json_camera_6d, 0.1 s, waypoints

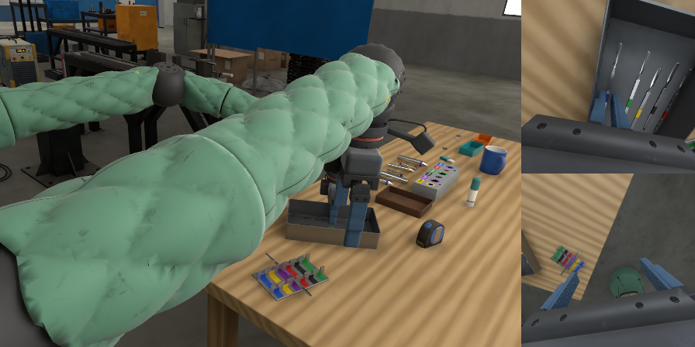R 129 65 623, -6 91 41, -5 40 -91, 110. L 206 128 1183, -6 91 41, -13 40 -91, 11. Camera 601, 6 -91 -41
{"right": {"position": [0.129, 0.065, 0.623], "rotation": [0.997, 0.079, -0.021, -0.052, 0.403, -0.914], "gripper": 0.110}, "left": {"position": [0.206, 0.128, 1.183], "rotation": [0.990, 0.107, -0.089, -0.125, 0.398, -0.909], "gripper": 0.011}}

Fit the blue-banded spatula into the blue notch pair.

{"right": {"position": [0.129, 0.065, 0.623], "rotation": [0.997, 0.078, -0.022, -0.052, 0.404, -0.913], "gripper": 0.110}, "left": {"position": [0.206, 0.121, 1.179], "rotation": [0.991, 0.101, -0.091, -0.125, 0.408, -0.905], "gripper": 0.000}}
